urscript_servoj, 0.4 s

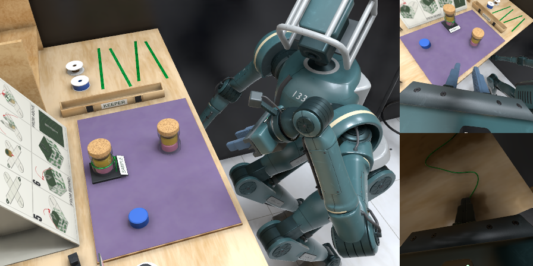R joints 22 34 -61 40 -8 -10 -96, 469 -429 258, 60 -15 -79, -23 -97 1, 0. L joints 88 61 -25 106 -70 102 6, 390 263 1041, 48 -57 -66, -76 -65 0, 30. Torso joints 126. Base. Camera 659 910 1714, -20 -71 -68, -95 30 -3
servoj([0.3799, 0.5970, -1.0602, 0.6931, -0.1363, -0.1826, -1.6723]) # right
rq_move(255) # right
servoj([1.5430, 1.0687, -0.4280, 1.8575, -1.2267, 1.7840, 0.1048]) # left
rq_move(186) # left
set_torso([0.126])
set_base([0.000, 0.000, 0.0000])

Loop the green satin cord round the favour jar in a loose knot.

servoj([0.2206, 0.6558, -0.9419, 0.9014, -0.2617, -0.2790, -1.6170]) # right
servoj([1.5442, 1.0669, -0.4293, 1.8566, -1.2278, 1.7845, 0.1052]) # left
set_base([0.000, 0.000, -0.0003])
